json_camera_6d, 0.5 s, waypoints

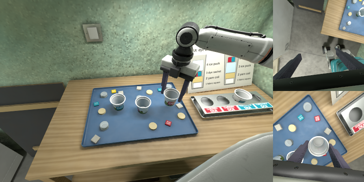R 158 16 556, 0 73 68, 79 42 -45, 72. L -373 32 65, 0 73 68, 88 -32 34, 128. Base. Head -28 43. Camera 494, 0 -73 -68
{"right": {"position": [0.158, 0.016, 0.556], "rotation": [0.613, -0.540, 0.577, 0.790, 0.417, -0.449], "gripper": 0.072}, "left": {"position": [-0.373, 0.032, 0.065], "rotation": [-0.471, -0.603, 0.644, 0.882, -0.322, 0.344], "gripper": 0.128}, "base": [0.000, 0.000, 0.000], "head": [-0.489, 0.751]}

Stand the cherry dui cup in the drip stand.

{"right": {"position": [0.348, -0.026, 0.545], "rotation": [0.652, -0.517, 0.554, 0.758, 0.446, -0.476], "gripper": 0.071}, "left": {"position": [-0.373, 0.032, 0.065], "rotation": [-0.471, -0.603, 0.644, 0.882, -0.322, 0.344], "gripper": 0.128}, "base": [0.000, 0.000, 0.000], "head": [-0.488, 0.751]}
